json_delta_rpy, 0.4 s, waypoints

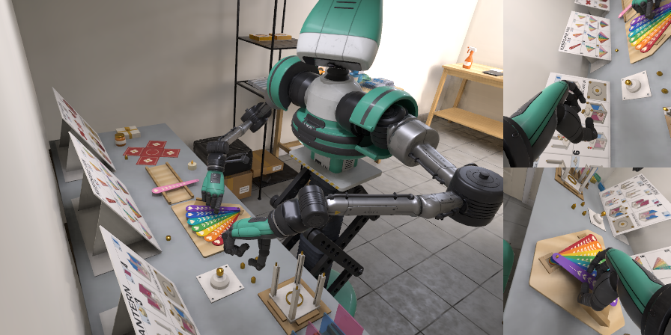R 373 -132 21, 10 2 -99, 47 88 7, 13, tips 17 27 107, 17 65 108, 7 45 62, -10 43 56, -22 42 51. L 513 279 202, 30 4 -95, -49 86 -12, 19, tips 16 -23 106, 17 -71 108, 7 -43 74, -10 -40 66, -22 -39 59. Base. Camera 800 743 747, -47 -73 -49, -86 51 6

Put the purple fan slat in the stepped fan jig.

{"right": {"position": {"x": -1.0, "y": -1.4, "z": -0.1}, "rotation": {"roll": 0.1, "pitch": 0.0, "yaw": -0.5}, "grip": 0.00, "thumb": {"thumb_x": 0.0, "thumb_y": 4.5, "thumb_z": -2.0}, "index": {"index_x": 1.0, "index_y": -6.5, "index_z": -3.0}, "middle": {"middle_x": 0.0, "middle_y": 0.0, "middle_z": -0.1}, "ring": {"ring_x": -0.1, "ring_y": 0.6, "ring_z": -0.2}, "little": {"little_x": 0.4, "little_y": 0.0, "little_z": 0.0}}, "left": {"position": {"x": -0.2, "y": 0.1, "z": 0.3}, "grip": 0.21, "index": {"index_x": -0.1, "index_y": 0.1, "index_z": -0.1}, "middle": {"middle_x": 0.0, "middle_y": -0.2, "middle_z": -0.7}, "ring": {"ring_x": 0.0, "ring_y": 0.0, "ring_z": -0.3}, "little": {"little_x": 0.2, "little_y": 0.0, "little_z": 0.1}}}
